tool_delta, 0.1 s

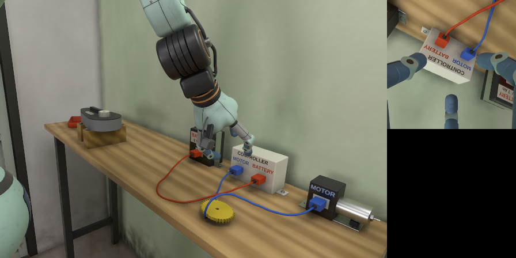R 97 191 568, 45 78 43, -68 -1 73, 66, tips 0 -41 147, 36 21 147, -35 20 147. Base. Camera 335, 1 26 96, 100 -5 0

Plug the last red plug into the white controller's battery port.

done
